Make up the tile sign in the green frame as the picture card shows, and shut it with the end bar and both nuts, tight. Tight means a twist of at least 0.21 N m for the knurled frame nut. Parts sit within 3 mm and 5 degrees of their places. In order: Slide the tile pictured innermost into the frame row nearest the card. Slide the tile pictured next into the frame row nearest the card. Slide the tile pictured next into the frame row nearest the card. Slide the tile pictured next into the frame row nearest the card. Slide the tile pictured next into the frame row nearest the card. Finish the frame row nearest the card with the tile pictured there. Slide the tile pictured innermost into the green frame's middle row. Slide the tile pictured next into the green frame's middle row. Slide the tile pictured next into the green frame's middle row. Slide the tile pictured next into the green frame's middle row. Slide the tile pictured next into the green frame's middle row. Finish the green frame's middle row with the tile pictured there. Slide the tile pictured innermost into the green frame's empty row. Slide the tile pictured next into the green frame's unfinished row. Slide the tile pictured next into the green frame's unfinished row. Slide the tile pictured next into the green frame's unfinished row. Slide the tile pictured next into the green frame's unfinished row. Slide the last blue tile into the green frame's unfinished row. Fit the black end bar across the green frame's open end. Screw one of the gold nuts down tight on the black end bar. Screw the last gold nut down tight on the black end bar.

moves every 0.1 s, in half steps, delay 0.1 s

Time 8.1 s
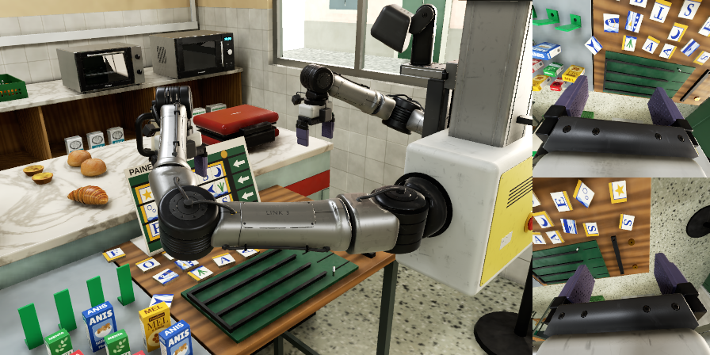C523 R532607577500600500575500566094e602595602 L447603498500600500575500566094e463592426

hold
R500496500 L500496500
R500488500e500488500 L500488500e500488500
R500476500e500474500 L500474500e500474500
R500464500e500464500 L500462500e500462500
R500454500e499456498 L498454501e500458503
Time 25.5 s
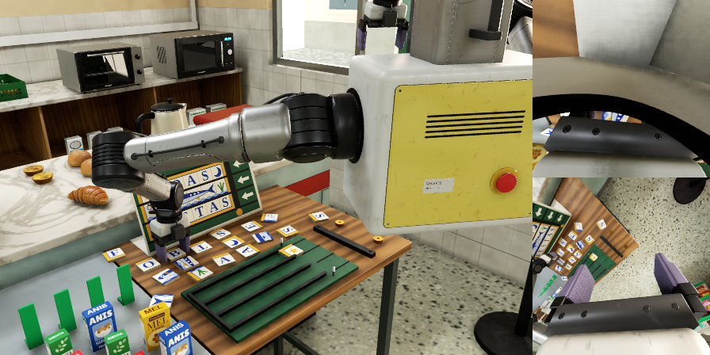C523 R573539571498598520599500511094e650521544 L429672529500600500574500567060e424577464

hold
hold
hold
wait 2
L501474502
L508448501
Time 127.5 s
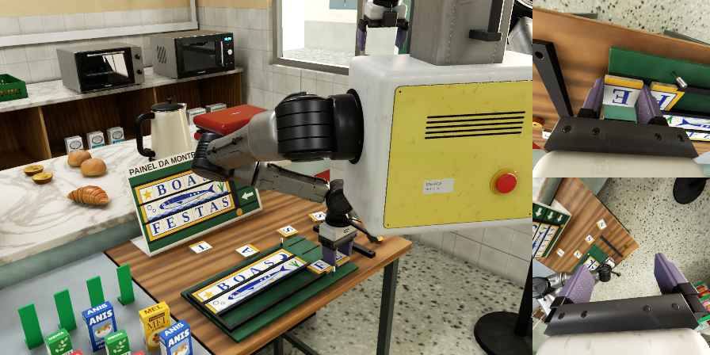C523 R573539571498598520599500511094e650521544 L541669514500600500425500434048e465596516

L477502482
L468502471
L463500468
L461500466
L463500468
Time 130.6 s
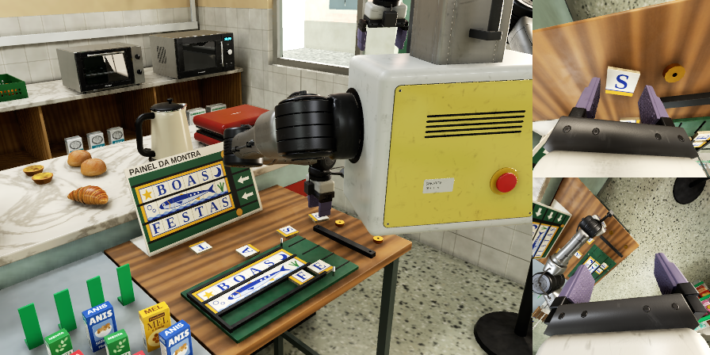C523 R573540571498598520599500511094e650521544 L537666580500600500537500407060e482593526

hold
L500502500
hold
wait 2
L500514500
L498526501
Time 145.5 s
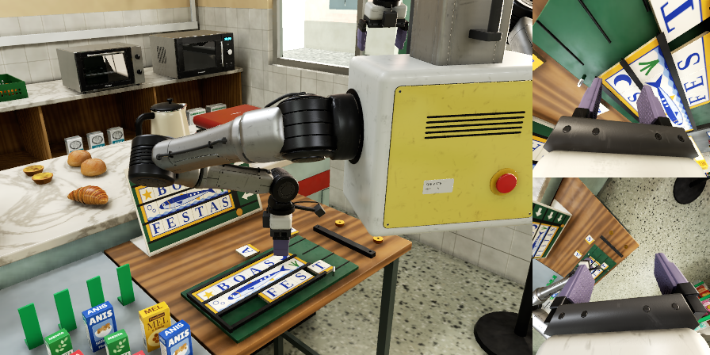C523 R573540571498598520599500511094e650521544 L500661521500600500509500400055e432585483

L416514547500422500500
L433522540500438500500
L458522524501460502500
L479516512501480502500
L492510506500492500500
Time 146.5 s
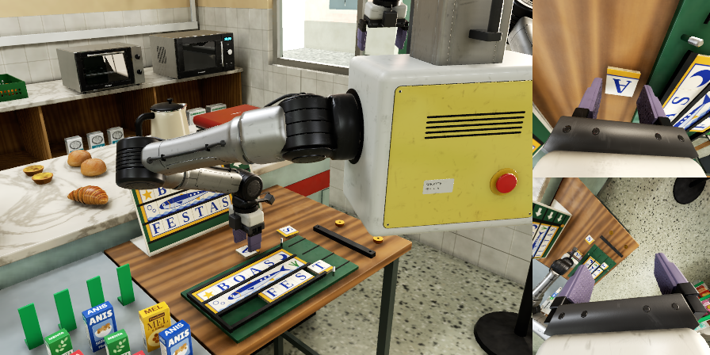C523 R573540571498598520599500511094e650521544 L481667531500600500563500422055e430584478

hold
L500514500
L500526500
L502526499
L500518500500500500484
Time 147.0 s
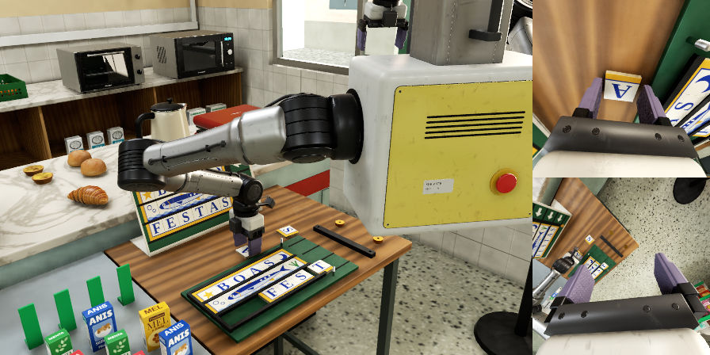C523 R573540571498598520599500511094e650521544 L481671531500600500563500422055e431586479

L500512500
L500506500
hold
hold
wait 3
L502474499e494484499
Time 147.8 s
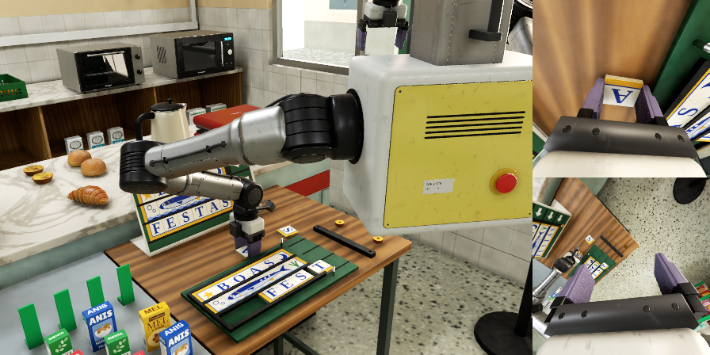C523 R573540571498598520599500511094e650521544 L481672531500600500563500422048e431587479

L508448497500506500500e489470498
L535442490500528500500
L568454482500550500500
L603474472500572500500
L621492466500586500500
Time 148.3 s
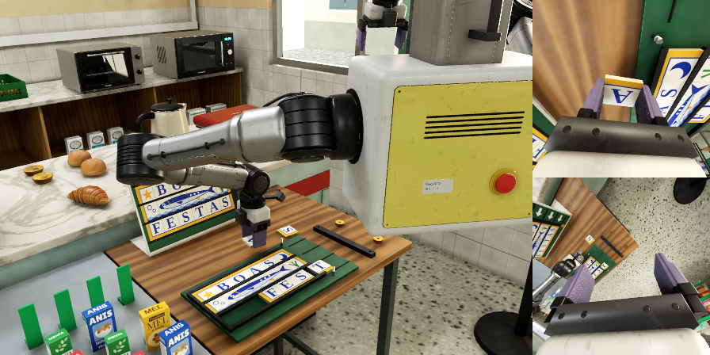C523 R573540571498598520599500511094e650521544 L491661528500600500541500409048e432584484

L628500466500592500500
L628500466500592500500e566532583
L625500466499592498500e577526588
L621504466499588498500e587526585
L606516470500576500500
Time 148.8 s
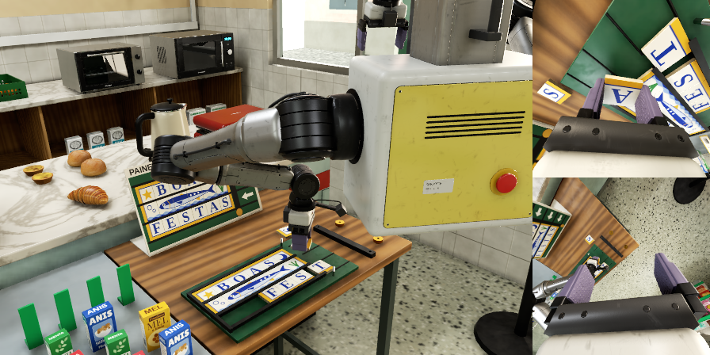C523 R573539571498598520599500511094e650521544 L528661518500600500451500413048e450592505

L586526476500562500500
L555524484500540500500
L528516490499520498500
L509510496499508498500
L503506500
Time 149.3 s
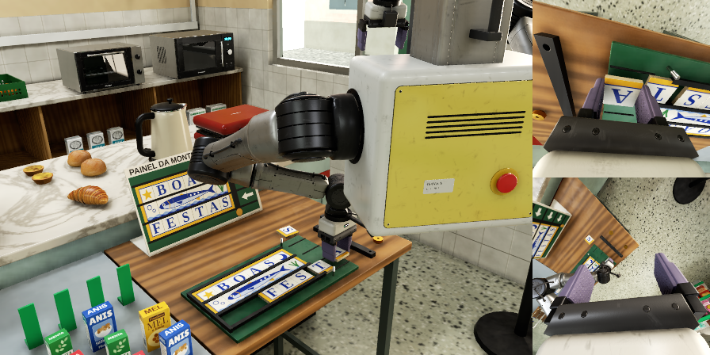C523 R573539571498598520599500511094e650521544 L542666514500600500425500434048e463597514

hold
L498502501
hold
hold
hold
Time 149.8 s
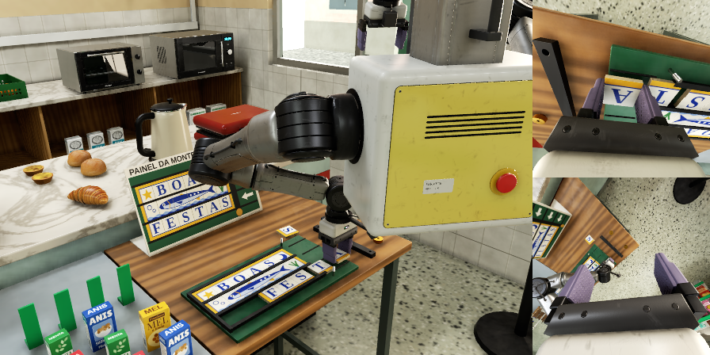C523 R573540571498598520599500511094e650521544 L542667514500600500425500434048e463598513

L500508500501500502500
L497516500
L499516498
L496510498500500500514
L489504491500500500508
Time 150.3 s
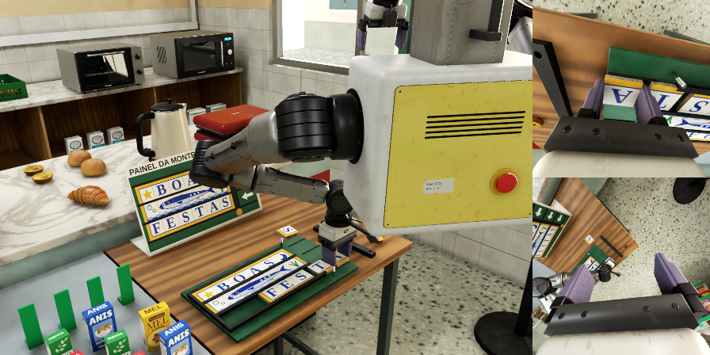C523 R574539571498598520599500511094e650521544 L541669514500600500425500434048e463599513

L477504482
L468504471
L461504466
L460502464
L461500466
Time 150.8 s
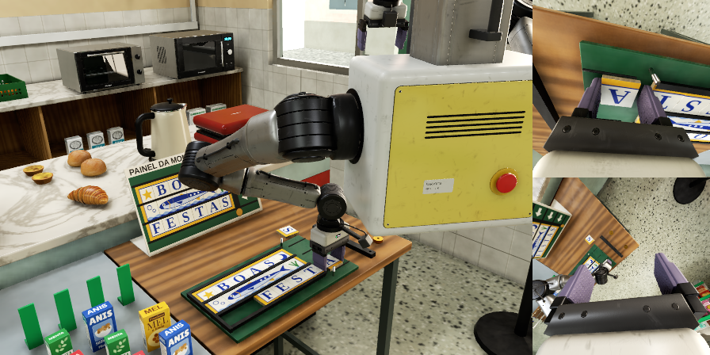C523 R574539571498598520599500511094e650521544 L533670508500600500425500434057e456598507

L469500473
L480502482
L491500491
L498500497
hold
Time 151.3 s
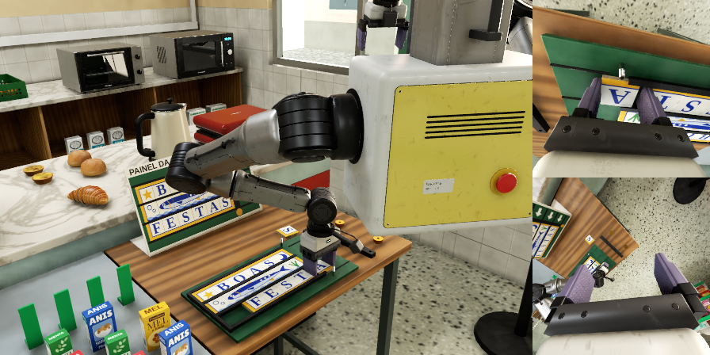C523 R573539571498598520599500511094e650521544 L529670503500600500425500434056e451597503

hold
L498476501500498500500
L497454507500494500500
L488456535500474500500
L480474563500452500500
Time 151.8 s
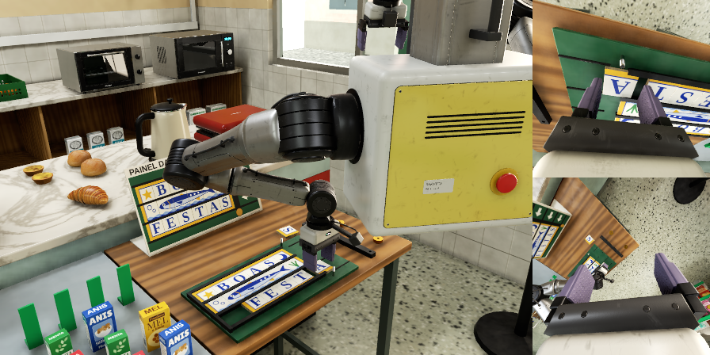C523 R573540571498598520599500511094e650521544 L528663506500600500431500428056e449594503

L472490588500432500500e485478496
L467496606500420500500
L462498617500414500500
L461500615500412500500
L462502612500412500500
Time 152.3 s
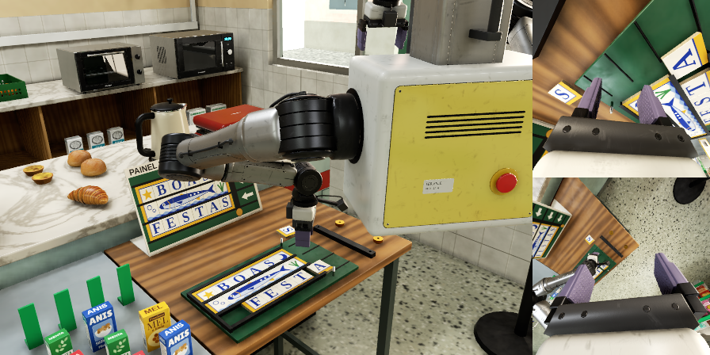C523 R573539571498598520599500511094e650521544 L518661534500600499496499400056e447590503

L466504607500416500500
L469512595503426500500
L475522576503442500500
L485524548501462502500
L493518525500480500500e511504509
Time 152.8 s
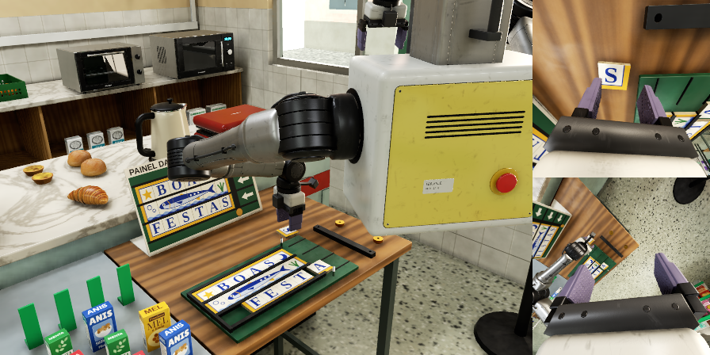C523 R573539571498598520599500511094e650521544 L511665556500600499554499416056e451593506

L499510508
L500506503
hold
L500502500501500502500
hold
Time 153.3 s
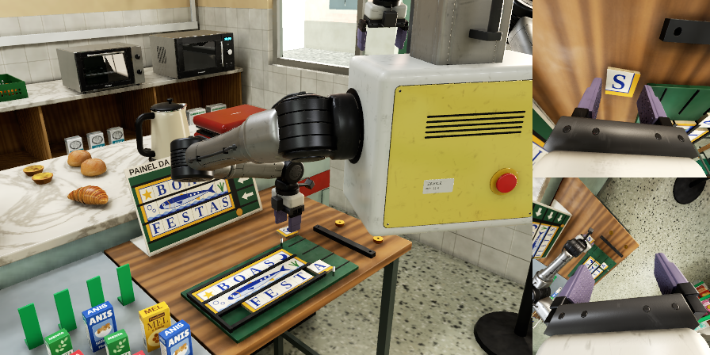C523 R573540571498598520599500511094e650521544 L511666557500600500557500418056e452594506

hold
L499514498
L500528500
L502530499
L502520499500502500483
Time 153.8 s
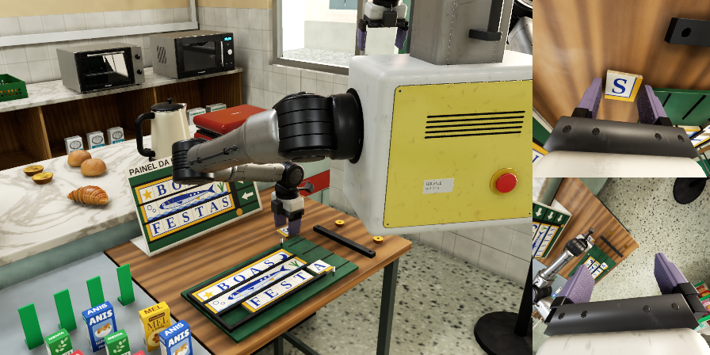C523 R574540571498598520599500511094e650521544 L511671557500600500557500418056e453596506

L498510501
L498506501500500500500
L500502500
hold
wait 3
L500474497500498500500
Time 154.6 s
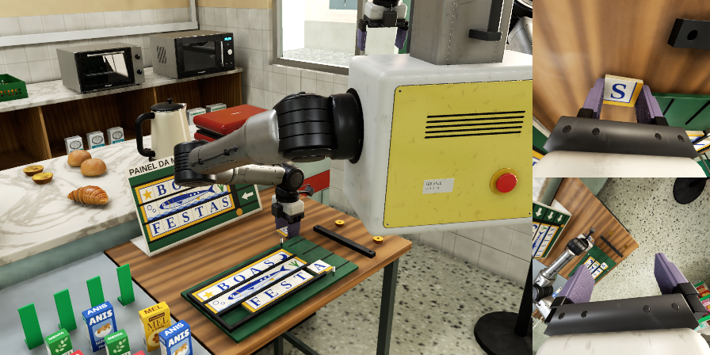C523 R573540571498598520599500511094e650521544 L510672557500600500556500417048e454596506

L504448492500492500500
L517442476500470500500
L535454453500446500500
L551474430500424500500e496514488
L559492417500408500500e505530487
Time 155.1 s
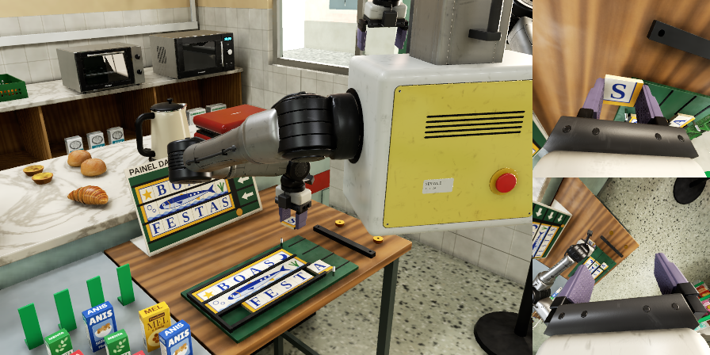C523 R573540571498598520599500511094e650521544 L517661548500600500582500443048e451595504

L563500412500400500500
L564500411499398498500
L564502411499396498500
L563504412500398500500
L556514424500412500500e537562476
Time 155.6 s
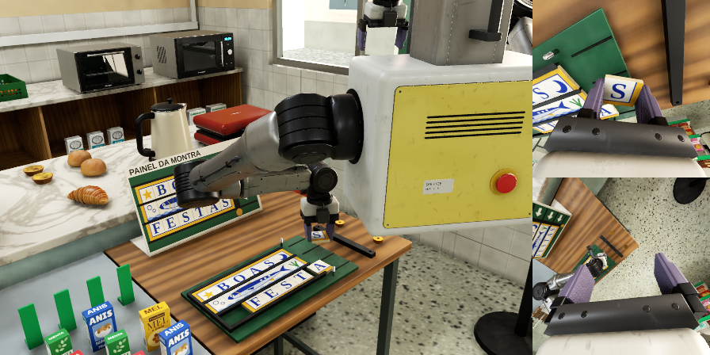C523 R573539571498598520599500511094e650521544 L534661524500600500595500532048e457610498

L547524438500428500500e534554476
L530524459500452500500
L516520477499474498500
L506512491499490498500
L500506500
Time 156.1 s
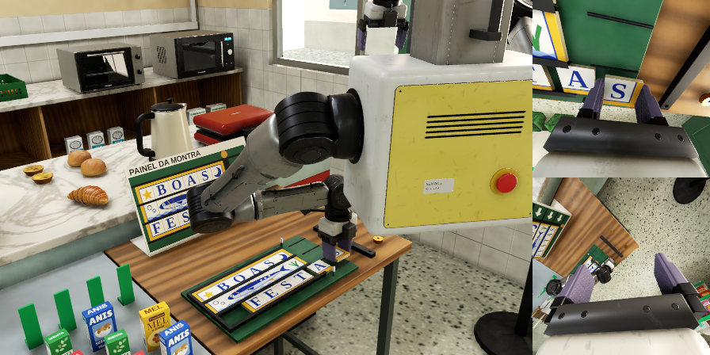C523 R573540571498598520599500511094e650521544 L541666514501600500575500566048e462619493

L500502500
L500502500
hold
hold
hold
L500508497500498500500
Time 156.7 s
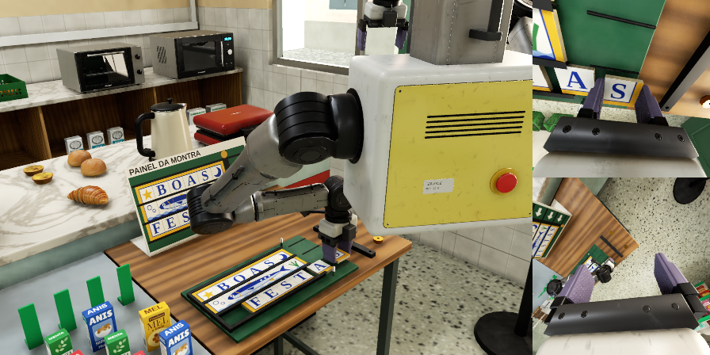C523 R573540571498598520599500511094e650521544 L541666515501600500575500566048e462619493

L500514497
L502514499
L499510498500500500514
L487506492500500500508
L473506480
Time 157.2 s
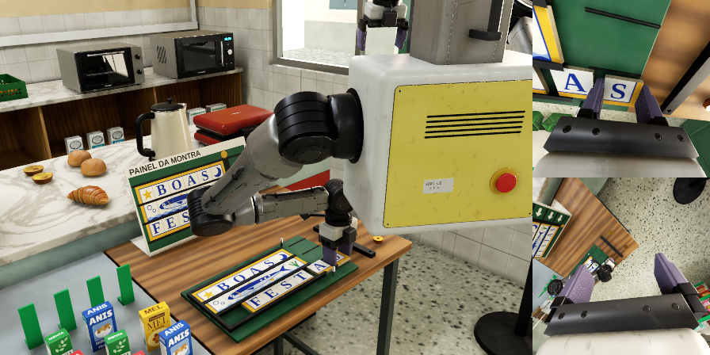C523 R574539571498598520599500511094e650521544 L540669513501600499575500567050e462620492

L461504466
L455500461
L452500460
L455500461
L465500468
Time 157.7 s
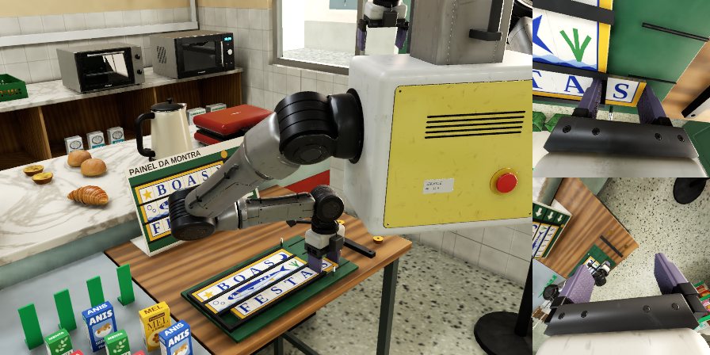C523 R573539571498598520599500511094e650521544 L530669504501600500575499566056e451617482

L476500480e478484486
L489500491
hold
hold
L498496501491500511500
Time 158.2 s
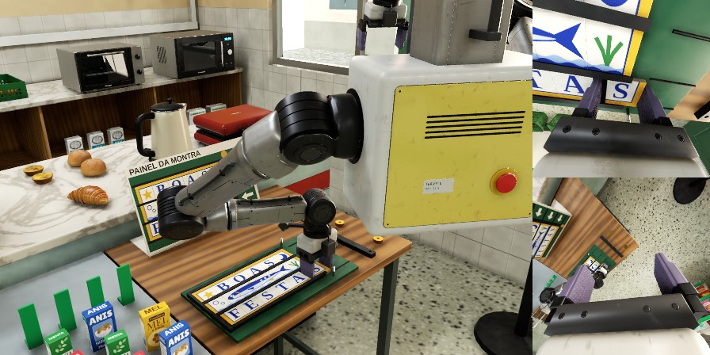C523 R573539571498598520599500511094e650521544 L527669501501600500575500566056e448615480

L497492500482500523500
L497490500482500523500
L493492493487500516500
L488496489
L486500488
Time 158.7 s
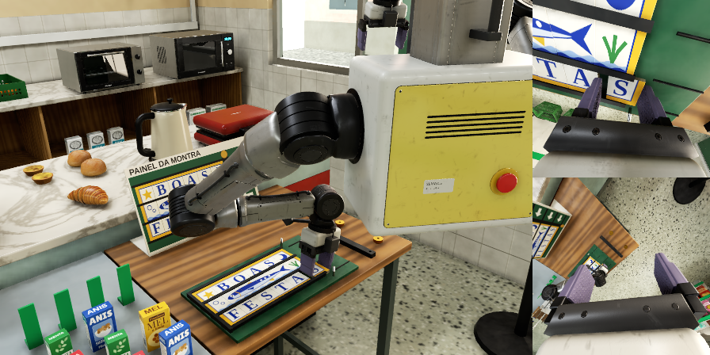C523 R573539571498598520599500511094e650521544 L525667500486598488573519565056e452616485

L488502489
L488502489
L490500492
L494500495
L499500498
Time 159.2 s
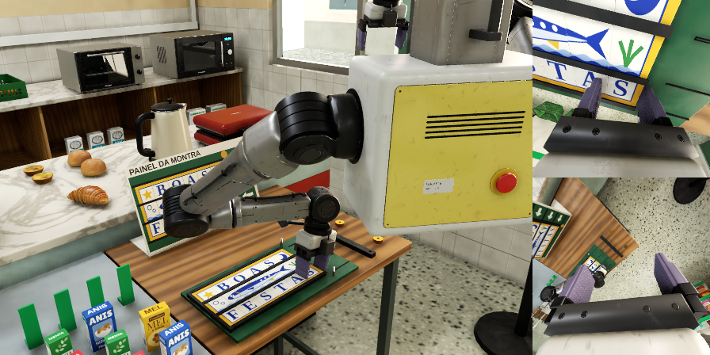C523 R573539571498598520599500511094e650521544 L522668498486598488573519565056e450615483

L503500500
hold
hold
hold
L501476502
L507456507500500500478
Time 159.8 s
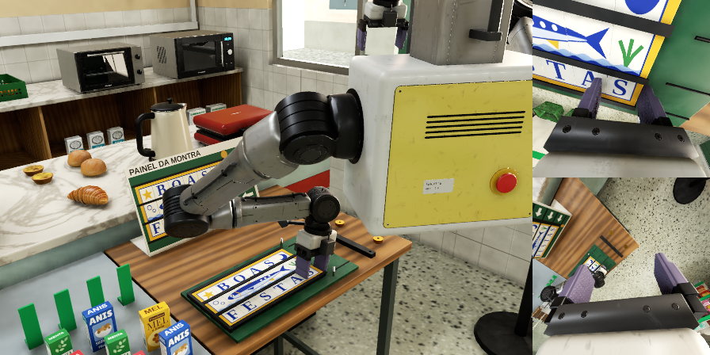C523 R573540571498598520599500511094e650521544 L523667498486598488573519565056e450615483

L532462524502500496500
L559480542505502494500e546512548
L587494561507502493500e570522561
L603498574509500489500e585524565
L610500577511500488500
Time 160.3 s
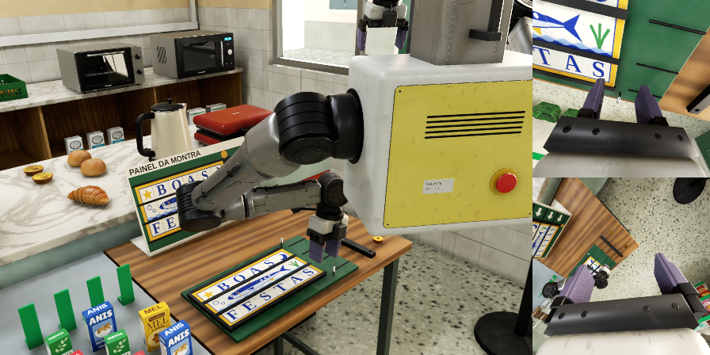C523 R573540571498598520599500511094e650521544 L540660510492599492575511566035e464619496

L606500574511502488500
L592500565508502490500
L574500553507500493500
L546500534507500495500
L524500517
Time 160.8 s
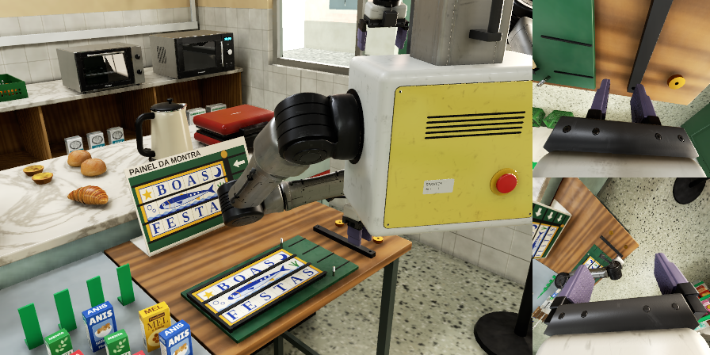C523 R574539571498598520599500511094e650521544 L561660525499600499576502565034e483622507

L507502507
L501504502500500497500
hold
hold
L500502500
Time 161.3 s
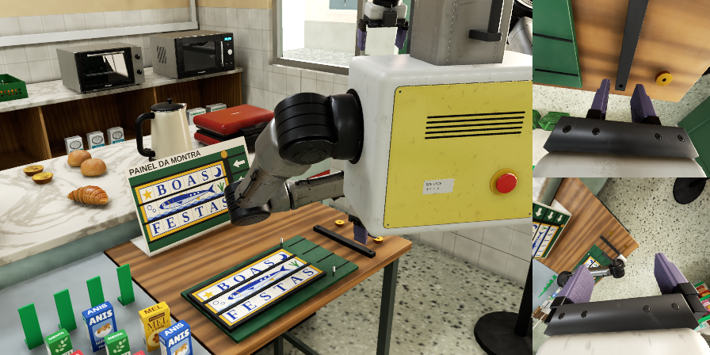C523 R573540571498598520599500511094e650521544 L563661526500600500576500565034e483622507

hold
hold
hold
L491500511e492490506
L480500527
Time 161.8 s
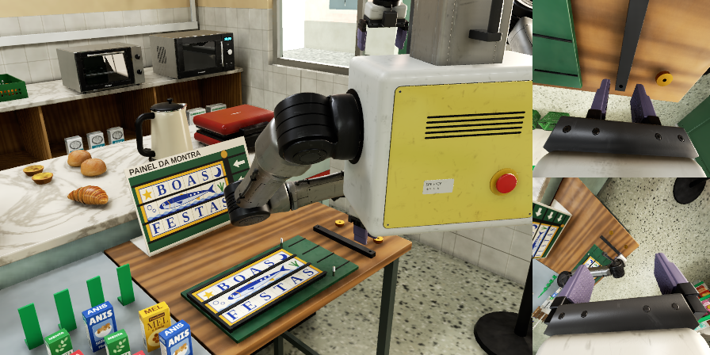C523 R574540571498598520599500511094e650521544 L562661527501600500576500565034e483621507

L463502545
L454508557500498500500
L455522554
L463534545
L476532529
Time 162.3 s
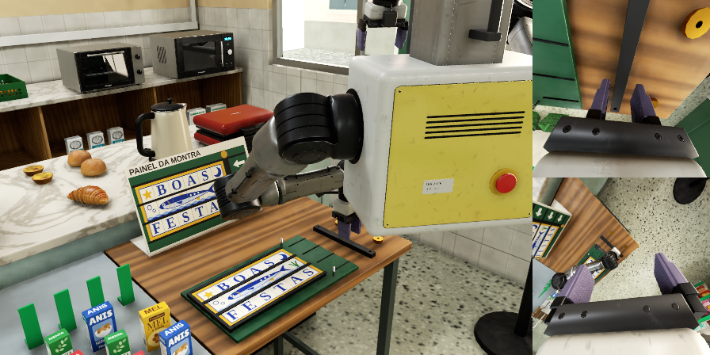C523 R573540571498598520599500511094e650521544 L551666541500600500575500566034e477618507

L487522516
L495518506
L498516501501500502475
L502512499
L502506499500500500500
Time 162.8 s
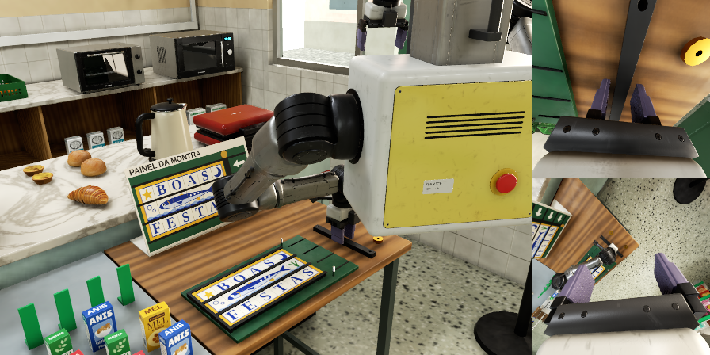C523 R573540571498598520599500511094e650521544 L550670542500600500575500566034e477619506

hold
hold
hold
hold
hold
